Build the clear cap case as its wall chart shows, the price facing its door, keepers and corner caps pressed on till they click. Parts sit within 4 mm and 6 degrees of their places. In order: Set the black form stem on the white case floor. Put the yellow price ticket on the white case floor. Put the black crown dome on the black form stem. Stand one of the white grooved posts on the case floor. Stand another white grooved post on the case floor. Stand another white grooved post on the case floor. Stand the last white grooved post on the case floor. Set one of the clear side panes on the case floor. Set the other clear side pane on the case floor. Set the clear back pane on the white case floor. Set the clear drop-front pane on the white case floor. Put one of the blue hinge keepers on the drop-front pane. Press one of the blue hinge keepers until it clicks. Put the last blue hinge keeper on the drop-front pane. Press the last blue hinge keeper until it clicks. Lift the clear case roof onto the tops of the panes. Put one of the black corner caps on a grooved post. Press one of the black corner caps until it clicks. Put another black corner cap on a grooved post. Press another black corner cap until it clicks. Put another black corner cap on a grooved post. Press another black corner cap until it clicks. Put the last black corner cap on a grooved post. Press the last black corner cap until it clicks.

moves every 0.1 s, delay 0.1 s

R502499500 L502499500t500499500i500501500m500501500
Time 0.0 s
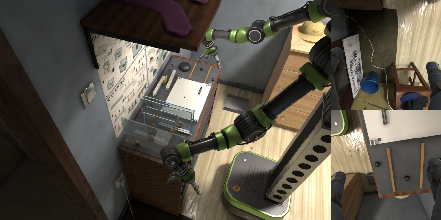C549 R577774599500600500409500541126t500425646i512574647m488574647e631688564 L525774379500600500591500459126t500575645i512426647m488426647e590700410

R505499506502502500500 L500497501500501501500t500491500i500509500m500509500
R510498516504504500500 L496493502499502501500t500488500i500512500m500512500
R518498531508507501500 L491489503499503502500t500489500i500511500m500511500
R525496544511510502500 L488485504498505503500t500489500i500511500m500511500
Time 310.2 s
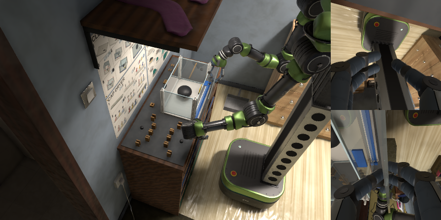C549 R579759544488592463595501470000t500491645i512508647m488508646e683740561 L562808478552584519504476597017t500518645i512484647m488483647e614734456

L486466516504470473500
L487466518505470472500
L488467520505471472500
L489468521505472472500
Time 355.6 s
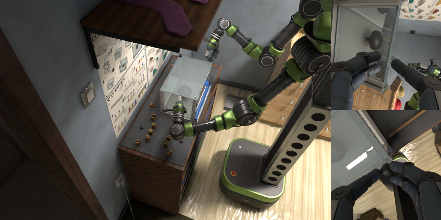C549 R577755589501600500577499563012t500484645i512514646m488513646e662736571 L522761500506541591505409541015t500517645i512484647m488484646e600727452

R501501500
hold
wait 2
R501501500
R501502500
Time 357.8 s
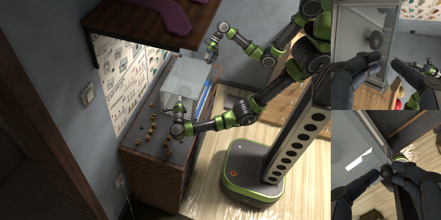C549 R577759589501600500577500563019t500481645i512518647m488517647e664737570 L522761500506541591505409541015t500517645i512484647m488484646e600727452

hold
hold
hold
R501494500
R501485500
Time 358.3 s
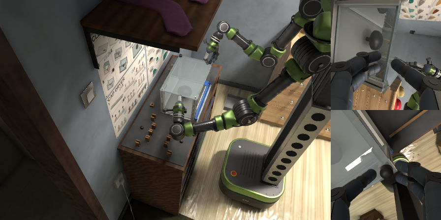C549 R577759589501600500577500563029t500476645i512523647m488523647e664737570 L522761500506541591505409541015t500517645i512484647m488484646e600727452

R505481503
R512484509
R516492513
R516501512
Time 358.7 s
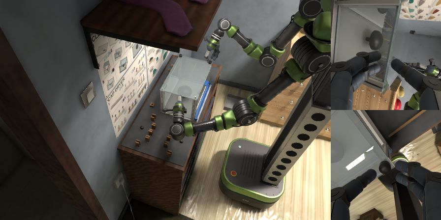C549 R578754590500600500577500563029t500476645i512523647m488523647e663736571 L522761500506541591505409541015t500517645i512484647m488484646e600727452

R512506509
R507509505
R503509502
R501510501
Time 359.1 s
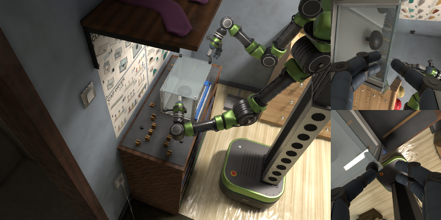C549 R582755593500600500577500563029t500477645i512523647m488523647e665737571 L523761500506541591505409541015t500517645i512484647m488484646e600727452

R502511500
Rt500497501
R502506501t500496502
R502501502
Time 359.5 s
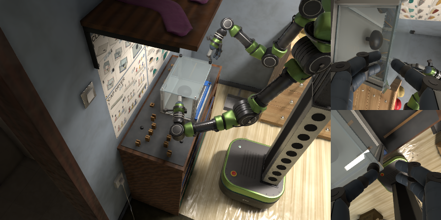C549 R582756593499600500577501563027t500479644i512523647m488523647e666737571 L523761500506541591505409541015t500517645i512484647m488484646e600727452

R502496502t500495503
R502492501
R501491500
Rt500500501
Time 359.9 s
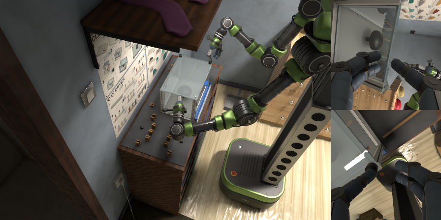C549 R582755594500600500577500563032t500474646i512523647m488523647e665737571 L522761500506541591505409541015t500517645i512484647m488484646e600727452

Rt500502499
R502498500
hold
hold
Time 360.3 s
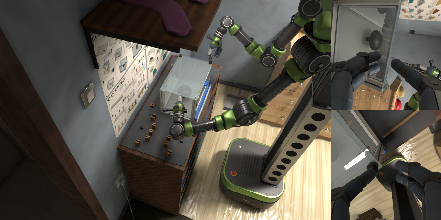C549 R582753593500600500577500563030t500475646i512523647m488523647e665737571 L523761500506541591505409541015t500517645i512484647m488484646e600727452

L502508494492499500500t500505500i500495500m500495500
L502518486484498499500t500508500i500492500m500492500
L504530477474496498500
L505537472468494498500
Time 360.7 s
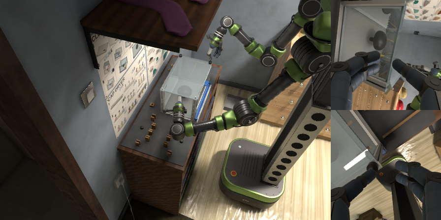C549 R582753594501600500577500563030t500476646i512523647m488523647e665737571 L523765497505550586504414550025t500522645i512479647m488479647e603729451

L505541469463493498500
L505543468462493498500
L505543468461493498500
L506543468461493499500
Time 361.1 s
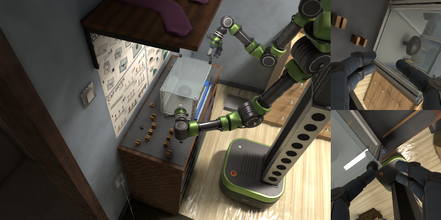C549 R582753594501600500577500563030t500476646i512523647m488523647e665737571 L524780486502581559497441581031t500525645i512476647m488476647e609732452

L507542469461492499500
L507540469462492499500
L507534473467493500500
L506527478474495500500
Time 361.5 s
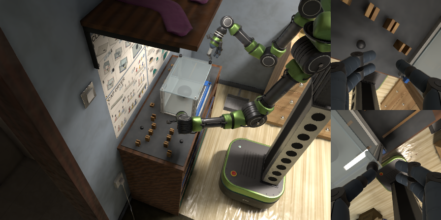C549 R582753594501600500577500563030t500476646i512523647m488523647e665737571 L526793476500597524489476596031t500525645i512476647m488476647e613734454

L504516487484497500500
hold
hold
L501500500499500501500
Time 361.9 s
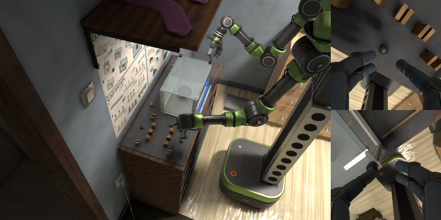C549 R582753594501600500577500563030t500476646i512523647m488523647e665737571 L527800470500600501484500599031t500525645i512476647m488476647e616734456

hold
L502499500
hold
hold
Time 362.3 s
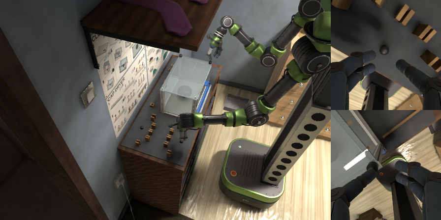C549 R582753594501600500577500563030t500476646i512523647m488523647e665737571 L527800470500600500484500599031t500525645i512476647m488476647e616735456

L502511500500500499500
L502522500
L501529500
L501528500
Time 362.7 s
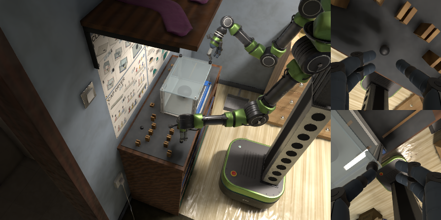C549 R582753594501600500577500563030t500476646i512523647m488523647e665737571 L527803470501600500484500599031t500525645i512476647m488476647e616734456

L501525500
L502522500
L501514499
L501507499
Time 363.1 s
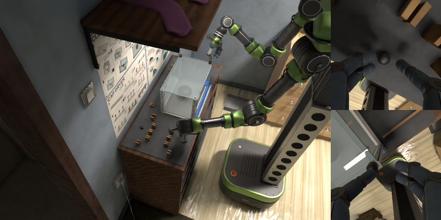C549 R582753594501600500577500563030t500476646i512523647m488523647e665737571 L527812470501600500484500599031t500525645i512476647m488476647e613734456

hold
hold
hold
Lt500496500i500505500m500505500
hold
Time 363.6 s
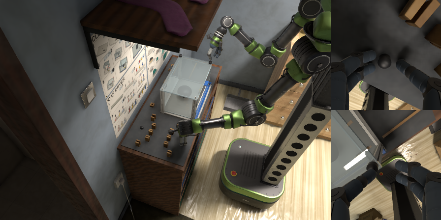C549 R582753594501600500577500563030t500476646i512523647m488523647e665737571 L527814470500600500484500599030t500524645i512477647m488477647e613733456

Li500505500m500505500
Lt500496500i500505500m500505500
Lt500496500i500505500m500505500
Li500505500m500505500
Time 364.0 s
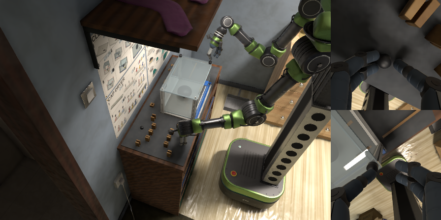C549 R582753594501600500577500563030t500476646i512523647m488523647e665737571 L527814470500600500484500599020t500520645i512482647m488482647e613733456

Lt500496501i500505500m500505500
Lt500496501i500505500m500505500
Lt500501500i500501500m500505500
Lt500497499i500503499m500502499
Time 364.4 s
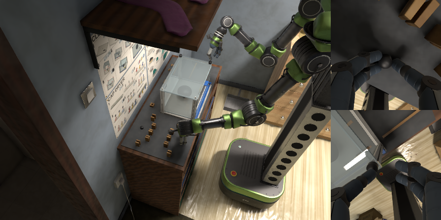C549 R582753594501600500577500563030t500476646i512523647m488523647e665737571 L527814470500600500484500599014t500517646i512486647m488486647e613733456

Lt500494497i500505498m500504498
Lt500490496i500507497m500505497
hold
Lt500491497i500507497m500506498
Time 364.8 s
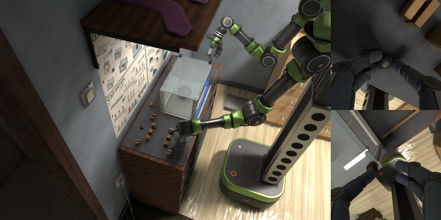C549 R582753594501600500577500563030t500476646i512523647m488523647e665737571 L527814470501600500484500599012t500516645i512486647m488487646e613733456

hold
hold
L501488500
L501476501
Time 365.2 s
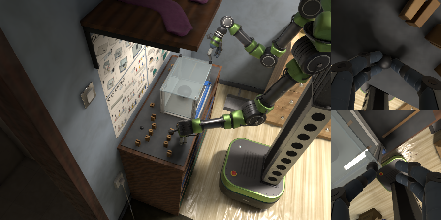C549 R582753594501600500577500563030t500476646i512523647m488523647e665737571 L527814470501600500484500599012t500516645i512486647m488487646e613733456

L503460506500499500500
L506449512500497500500
L510440522500495499500
L514435530500494499500
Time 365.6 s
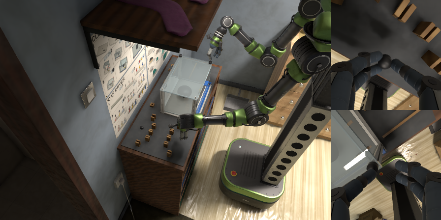C549 R582753594501600500577499563030t500476646i512523647m488523647e665737571 L528801472500600500482500598012t500516645i512486646m488487646e616735457

L517433536500493499500
L518433538500492500500
L518433539500492500500
L519433539500491500500
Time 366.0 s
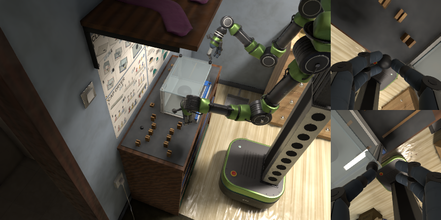C549 R582753594501600500577500563030t500476646i512523647m488523647e665737571 L533779484500600500474501597012t500516645i512486646m488487646e622736459

L521434540500491500500
L522436541501491500500
L525443543501492500500
L526453543501493499500
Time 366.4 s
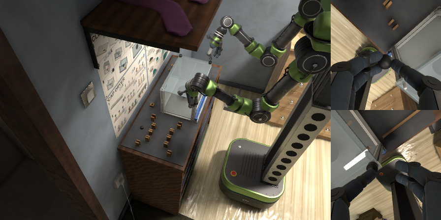C549 R582753594501600500577500563030t500476646i512523647m488523647e665737571 L539757498500600500464500593012t500516645i512486646m488487646e623737463

L523472536500495499500
L517490526
L510501514
hold
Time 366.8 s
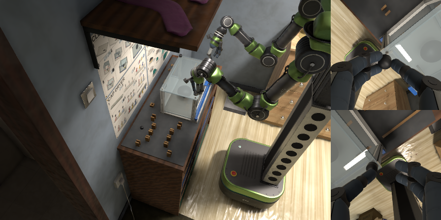C549 R582753594501600500577500563030t500476646i512523647m488523647e665737571 L546748509501600499459501591012t500516645i512486646m488487646e623736467

L502501501501499500500
hold
hold
hold
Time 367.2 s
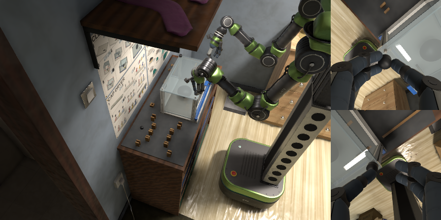C549 R582753594501600500577500563030t500476646i512523647m488523647e665737571 L547749510501600500458500591012t500516645i512486646m488487646e624736467

L500508499
L499516499
L500520499
L500517499
L501510500
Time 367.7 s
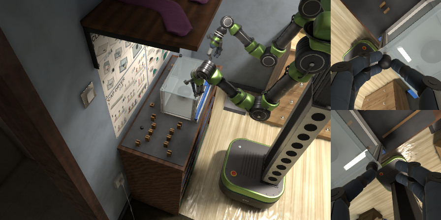C549 R582753594501600500577500563030t500476646i512523647m488523647e665737571 L546754510501600500458500591012t500516645i512486646m488487646e626737466

hold
L501501500
hold
hold
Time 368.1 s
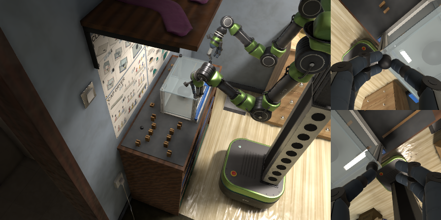C549 R582753594501600500577500563030t500476646i512523647m488523647e665737571 L546756510501600500458500591012t500516645i512486646m488487646e626737466

L501500499
L501501499
L501502499
L501503499
L501504500
L501505500
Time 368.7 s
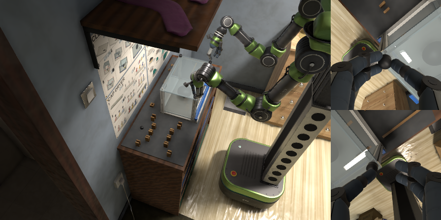C549 R582753594501600500577500563030t500476646i512523647m488523647e665737571 L546757510501600500458500591012t500516645i512486646m488487646e626737465

L501505500
L501505499
L501499499
hold
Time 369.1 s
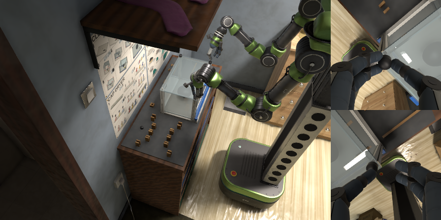C549 R582753594500600500577500563030t500476646i512523647m488523647e665737571 L546758510501600500458500591011t500516645i512487646m488488646e627737465

hold
L501499500
hold
hold
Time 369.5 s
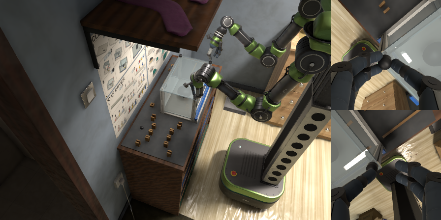C549 R582753594501600500577500563030t500476646i512523647m488523647e665737571 L546757510501600500458500591011t500516645i512486646m488488646e627737465

L501491499
L501483499
L501477500
L501477500
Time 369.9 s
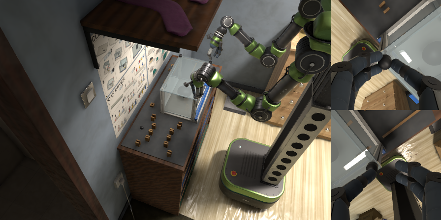C549 R582753594501600500577500563030t500476646i512523647m488523647e665737571 L546755510501600500458500591011t500516645i512486646m488488646e626737466

L501483500
hold
hold
hold
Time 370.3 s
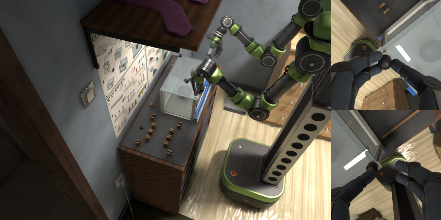C549 R582753594501600500577500563030t500476646i512523647m488523647e665737571 L546749510501600500458500591011t500516645i512486646m488488646e624736467

hold
L501508499
L501516499
L501519499
L501516499
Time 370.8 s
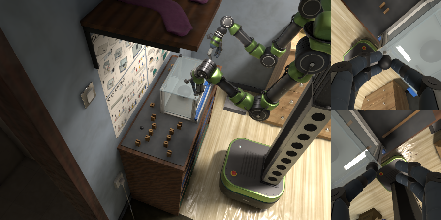C549 R582753594501600500577500563030t500476646i512523647m488523647e665737571 L546752510501600500458500591011t500516645i512486646m488488646e625737466

L501509499
hold
hold
hold
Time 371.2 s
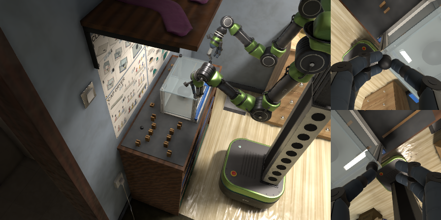C549 R582753594501600500577500563030t500476646i512523647m488523647e665737571 L546756510501600500458500591011t500516645i512486646m488488646e626737466

L501500499
L501501499
L501502499
L501503500
L501504500
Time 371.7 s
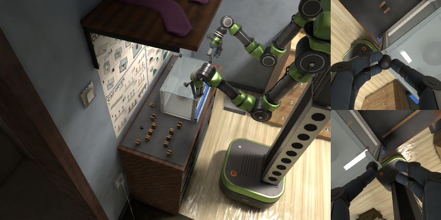C549 R582753594501600500577500563030t500476646i512523647m488523647e665737571 L546756510501600500458500591011t500516645i512486646m488488646e626737465

L501504500
L501504500
L501504499
L501505499
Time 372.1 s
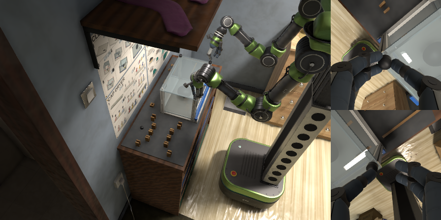C549 R582753594501600500577500563030t500476646i512523647m488523647e665737571 L546758510501600500458500591011t500516645i512486646m488488646e627737465

L501499499
hold
hold
hold
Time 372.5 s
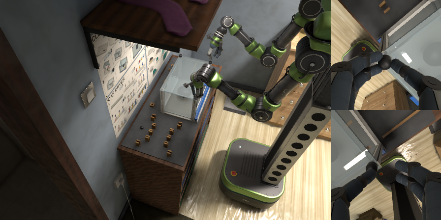C549 R582753594501600500577500563030t500476646i512523647m488523647e665737571 L546758510501600500458500591011t500515645i512486646m488488646e627737465

hold
Lt500493498i500507498m500506497
L501495500
L501487500
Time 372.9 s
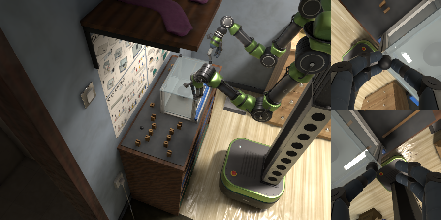C549 R582753594501600500577500563030t500476646i512523647m488523647e665737571 L546758510501600500458500591011t500516645i512486646m488488646e627737465

L501479500
L501476499
L501480499
L501487499
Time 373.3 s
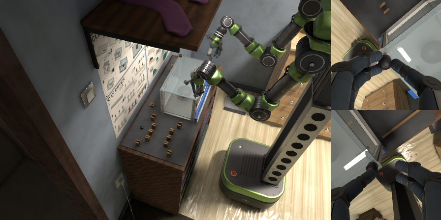C549 R582753594501600500577500563030t500476646i512523647m488523647e665737571 L546751510501600500458500591011t500516645i512487646m488488646e625737466

hold
hold
hold
hold
L501508500
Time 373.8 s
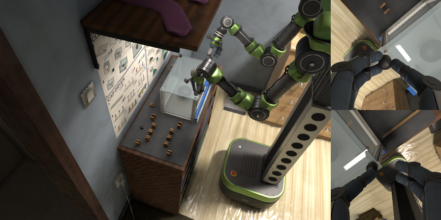C549 R582753594501600500577500563030t500476646i512523647m488523647e665737571 L546749510501600500458500591011t500516645i512487646m488488646e623736467

L501516500
L501519500
L501516499
L501509499
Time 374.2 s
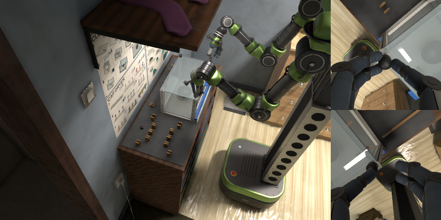C549 R582753594501600500577500563030t500476646i512523647m488523647e665737571 L546754510501600500458500591011t500516645i512487646m488488646e625737466

hold
hold
L501500500
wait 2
L501500499
